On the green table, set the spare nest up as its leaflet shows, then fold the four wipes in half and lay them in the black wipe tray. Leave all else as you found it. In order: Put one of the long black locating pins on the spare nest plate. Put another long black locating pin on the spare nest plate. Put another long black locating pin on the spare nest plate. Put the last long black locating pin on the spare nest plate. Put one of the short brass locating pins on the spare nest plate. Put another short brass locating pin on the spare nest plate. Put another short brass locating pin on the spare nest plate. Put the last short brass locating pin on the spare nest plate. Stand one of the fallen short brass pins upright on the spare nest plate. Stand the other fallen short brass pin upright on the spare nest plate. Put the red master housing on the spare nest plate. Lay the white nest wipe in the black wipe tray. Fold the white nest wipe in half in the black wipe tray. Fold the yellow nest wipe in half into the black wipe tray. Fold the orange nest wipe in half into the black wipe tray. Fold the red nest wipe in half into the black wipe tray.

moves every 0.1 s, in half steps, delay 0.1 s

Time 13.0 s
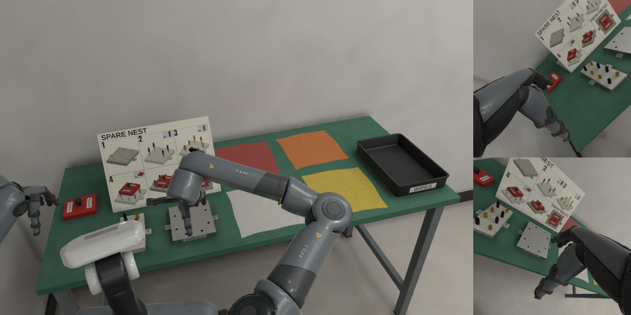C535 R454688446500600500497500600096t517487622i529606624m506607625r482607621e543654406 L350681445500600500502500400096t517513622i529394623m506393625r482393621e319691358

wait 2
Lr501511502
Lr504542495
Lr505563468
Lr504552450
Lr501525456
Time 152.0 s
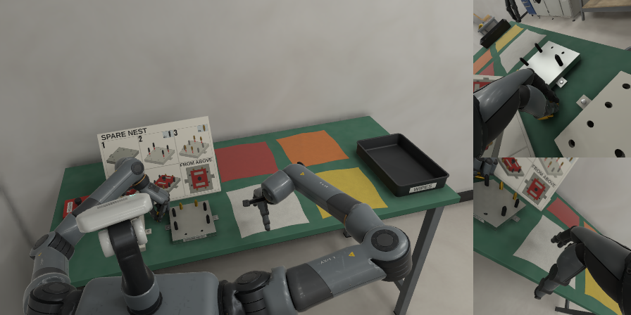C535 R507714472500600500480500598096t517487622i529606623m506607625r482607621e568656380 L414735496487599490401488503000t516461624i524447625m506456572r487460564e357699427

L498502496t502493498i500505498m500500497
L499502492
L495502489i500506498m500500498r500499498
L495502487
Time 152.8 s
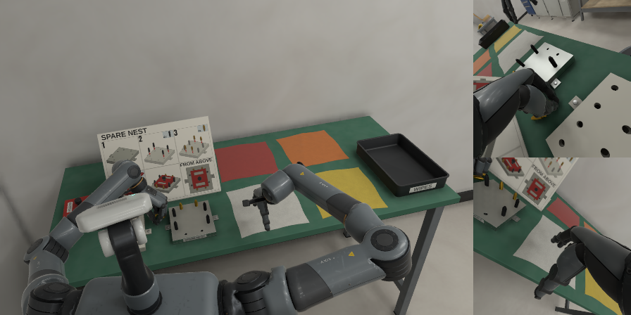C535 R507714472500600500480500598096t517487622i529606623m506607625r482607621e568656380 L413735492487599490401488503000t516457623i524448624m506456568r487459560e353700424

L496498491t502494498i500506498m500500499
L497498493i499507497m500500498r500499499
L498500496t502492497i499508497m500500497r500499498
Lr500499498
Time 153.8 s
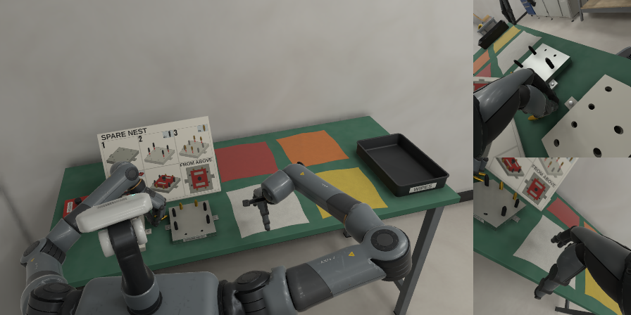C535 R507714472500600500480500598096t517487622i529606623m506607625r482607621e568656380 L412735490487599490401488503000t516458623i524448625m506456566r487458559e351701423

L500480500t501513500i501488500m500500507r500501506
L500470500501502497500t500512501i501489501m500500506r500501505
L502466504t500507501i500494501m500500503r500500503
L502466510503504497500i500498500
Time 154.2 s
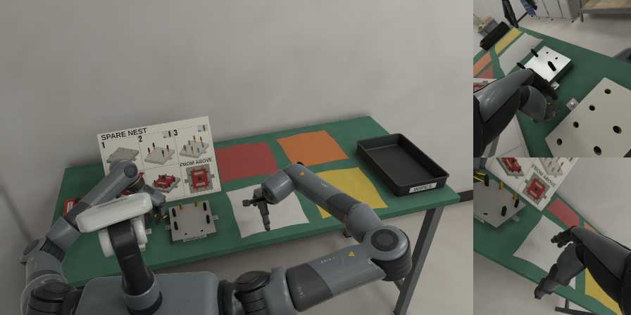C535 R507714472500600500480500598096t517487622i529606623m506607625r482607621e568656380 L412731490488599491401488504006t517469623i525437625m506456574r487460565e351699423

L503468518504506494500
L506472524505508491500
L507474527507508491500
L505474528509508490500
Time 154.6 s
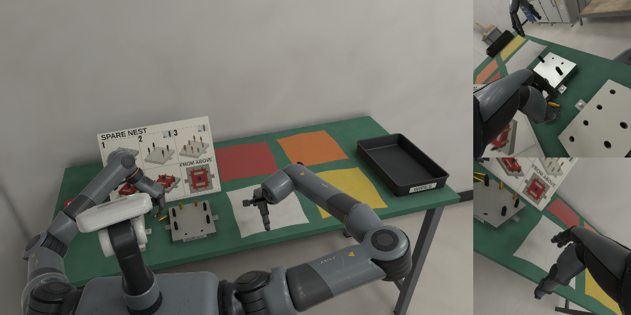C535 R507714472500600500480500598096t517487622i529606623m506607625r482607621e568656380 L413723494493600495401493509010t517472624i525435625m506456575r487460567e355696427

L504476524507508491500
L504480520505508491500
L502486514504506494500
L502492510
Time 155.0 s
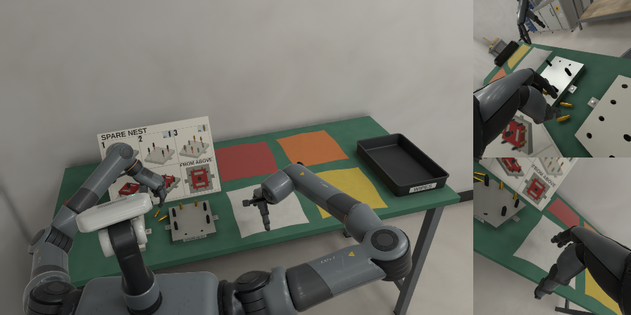C535 R507714472500600500480500598096t517487622i529606623m506607625r482607621e568656380 L414719500500600499401500514010t517472624i525435625m506456575r487460567e358694429

L502496504
hold
L499500498502500499500
hold
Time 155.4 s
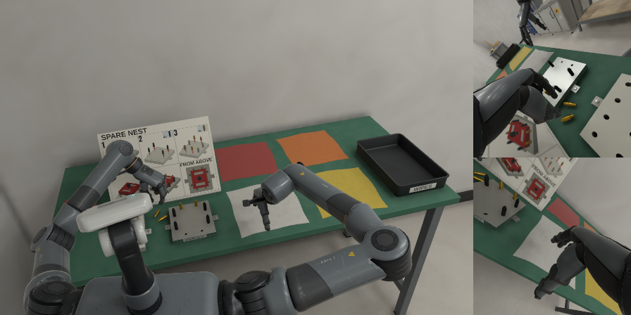C535 R507714472500600500480500598096t517487622i529606623m506607625r482607621e568656380 L415718500500600500401500515010t517472624i525435625m506456575r487460567e358693430

hold
hold
Lt500504501i500494502
Lt500516502i502481503
Lt500530500i503468501
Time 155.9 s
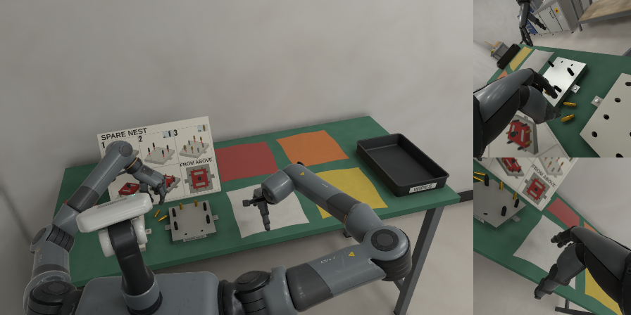C535 R507714472500600500480500598096t517487622i529606623m506607625r482607621e568656380 L415718500501600501401500515012t516473624i525434625m506456575r487460567e358694429

Lt500534497i503467497
Lt500526496
hold
hold
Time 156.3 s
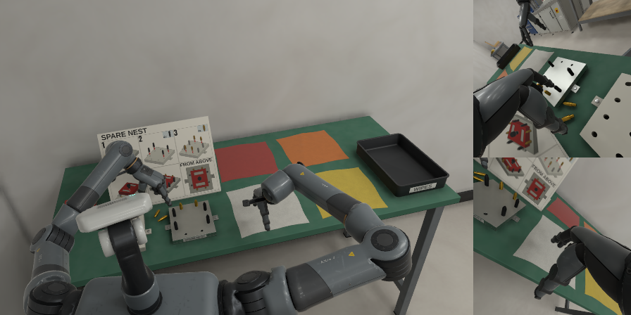C535 R507714472500600500480500598096t517487622i529606623m506607625r482607621e568656380 L415718500501600501401500515067t516510623i529396624m506456575r487460567e358694429

hold
Lt501498501i500503501
Lt500492502i499508501
Lt500489502i499511501
Lt500487501i499512499
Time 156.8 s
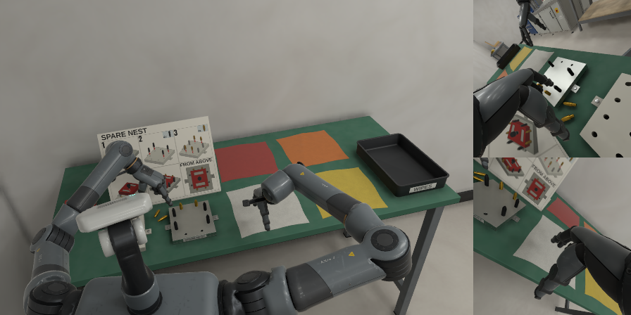C535 R507714472500600500480500598096t517487622i529606623m506607625r482607621e568656380 L415718500501600501401500515067t517511623i529399625m506456575r487460567e358694429

Li499510494
Li499512488
Li499512486
Lt500499496i499511490
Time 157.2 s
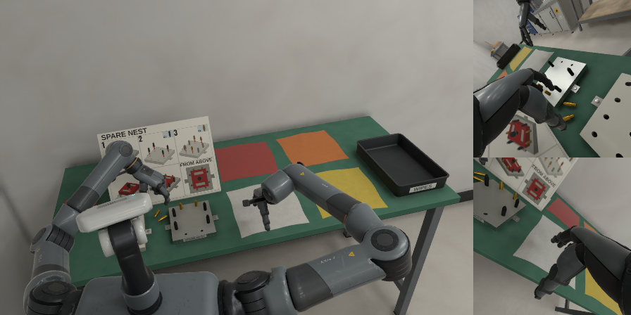C535 R507714472500600500480500598096t517487622i529606623m506607625r482607621e568656380 L415718500501600501401500515044t517497625i527416619m506456575r487460567e358694429

Lt500494492i499510495
Lt500488484i499509498
Lt500490486
Lt500491491i499505500
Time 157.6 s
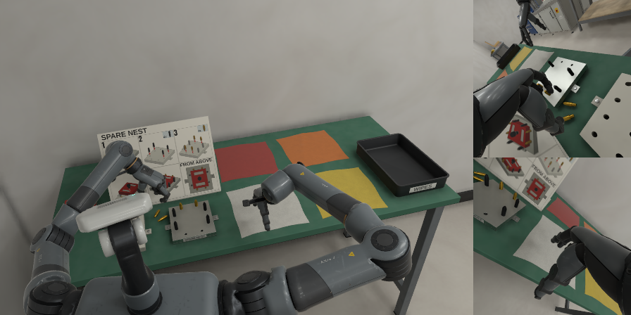C535 R507714472500600500480500598096t517487622i529606623m506607625r482607621e568656380 L415718500501600501401500515030t517489617i526429609m506456575r487460567e358694429

Lt500491497i500504500
Lt500488499
Lt500499499
Lt501499499i500504498m500500497r500500497
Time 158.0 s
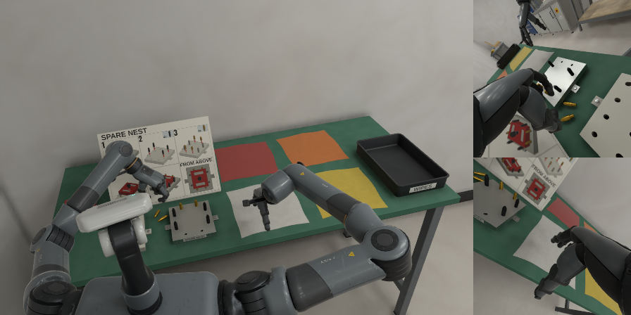C535 R507714472500600500480500598096t517487622i529606623m506607625r482607621e568656380 L415718500501600501401500515015t517477608i526435609m506456575r487460567e358694429

Lt500500501i500501500m500500501r500501500
Lt500497501i500499501m500500501r500500501
Lt499496500i500498501
Lt500499499i500501500
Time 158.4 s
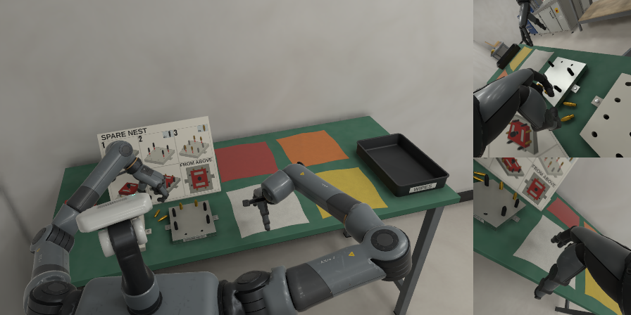C535 R507714472500600500480500598096t517487622i529606623m506607625r482607621e568656380 L415718500501600501401500515013t517475608i525437609m506456575r487460566e358694429

Lt501497499i500504499m500500497r500500498
Lt500498500i500499500m500500499r500501500
Li500498500m500500501r500500501
Lm500500502r500500501
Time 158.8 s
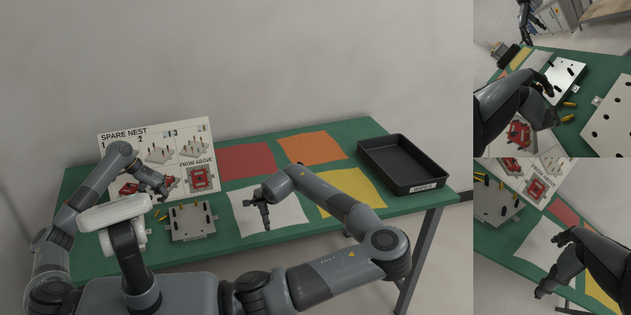C535 R507714472500600500480500598096t517487622i529606623m506607625r482607621e568656380 L415718500501600501401500515009t518472607i525437609m506456574r487460566e358694429

Lm500500501
hold
L499502503498500501500
L499506503
L500512504496498502500
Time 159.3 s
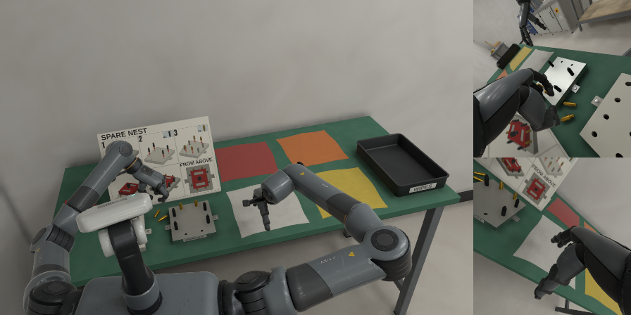C535 R507714472500600500480500598096t517487622i529606623m506607625r482607621e568656380 L414718501500600500401500515009t517472607i526435609m506456575r487460567e358693429

L496516506493498503500
L495520509491496504500
L495526509491496504500
L496528510490496502500
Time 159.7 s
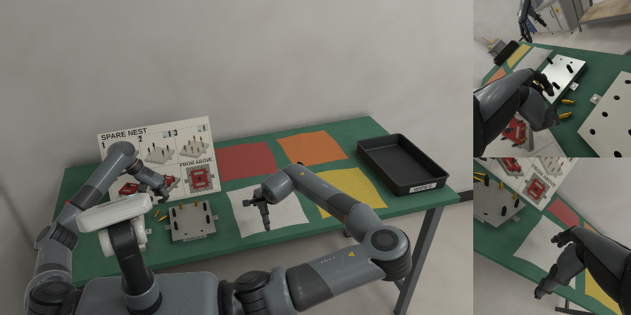C535 R507714472500600500480500598096t517487622i529606623m506607625r482607621e568656380 L414721502498600495401499513009t517472607i526435609m506456575r487460567e361693431

L496528510490496502500
L496528510491496504500
L496528510491496504500
L497528508493496503500
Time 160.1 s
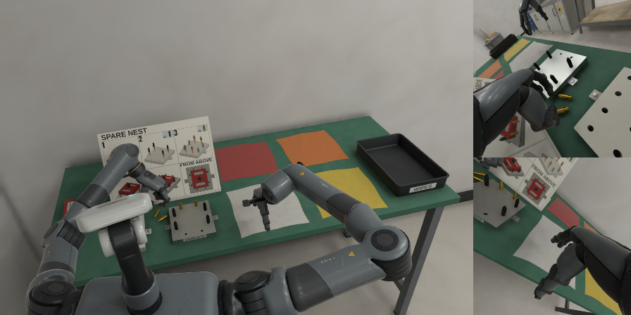C535 R507714472500600500480500598096t517487622i529606623m506607625r482607621e568656380 L413729504496599486401498510009t517472607i526435609m506456575r487460567e367693433

L496528506
L499524503498498501500
L498520501
L500514500
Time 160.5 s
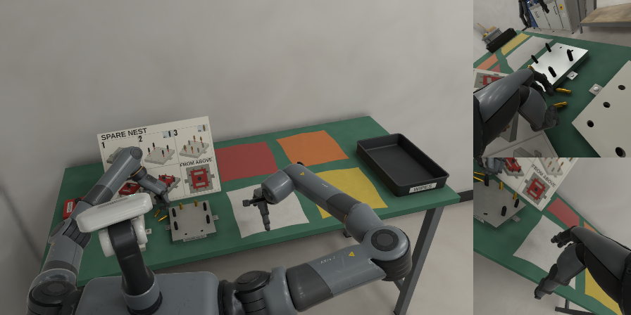C535 R507714472500600500480500598096t517487622i529606623m506607625r482607621e568656380 L412734505495598483400497508009t517472607i526435609m506456575r487460567e369694434

L500510500
hold
hold
hold
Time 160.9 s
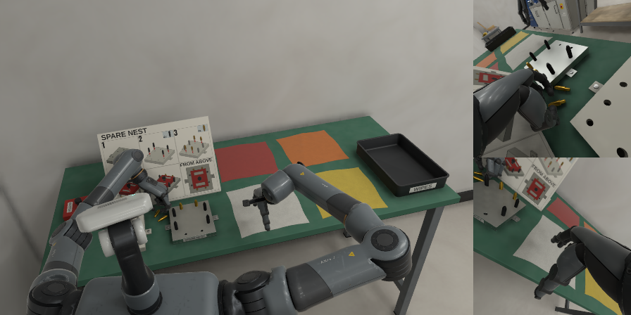C535 R507714472500600500480500598096t517487622i529606623m506607625r482607621e568656380 L412736505495598483400497508009t517472607i526435609m506456575r487460567e369694434

L499506498
L499512498
L498514501
L500514500
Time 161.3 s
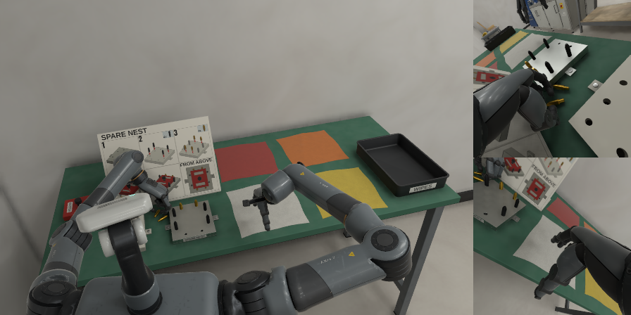C535 R507714472500600500480500598096t517487622i529606623m506607625r482607621e568656380 L412738505495598483400497508009t517472607i526435609m506456575r487460567e369695433

L502512499
L503512501i500499501e500498500
L503512501
hold
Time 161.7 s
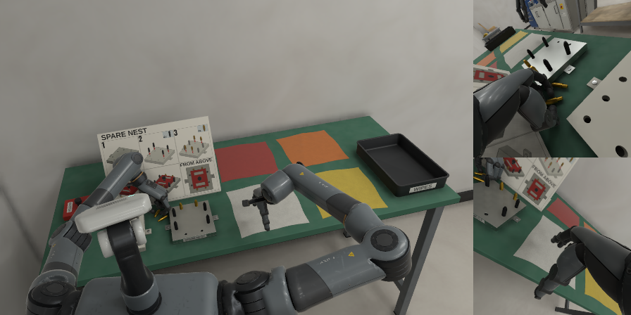C535 R507713472500600500480500598096t517487622i529606623m506607625r482607621e568656380 L411739505496599484400498508009t517472607i525437608m506456575r487460567e369695433

R503502501 L507510501i500498501
hold
Li500497501
L505510502500500504500
